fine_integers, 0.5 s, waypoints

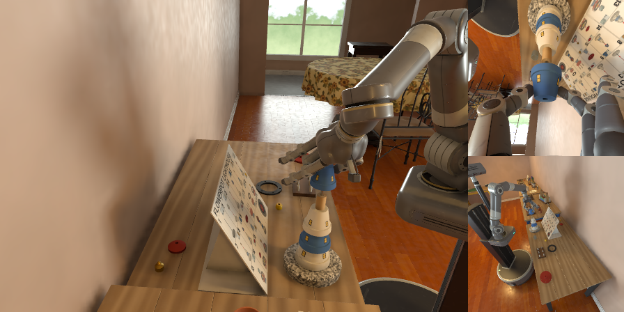R 323 384 339, 37 -46 -81, 77 64 -1, 42, tips 0 -34 176, 30 107 171, 0 31 178, -30 106 171. Base. Camera 72 1185 759, 50 -75 -43, -83 -56 1
32297,38366,33870,10811,23114,-3657,4198,0,-3448,17556,3034,10692,17103,0,3080,17768,-3034,10634,17139,0,0,0

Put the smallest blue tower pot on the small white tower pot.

32223,38407,30874,10806,23121,-3638,2728,0,-2296,17280,3034,10827,17077,0,1329,17273,-3034,10827,17007,2,1,-2
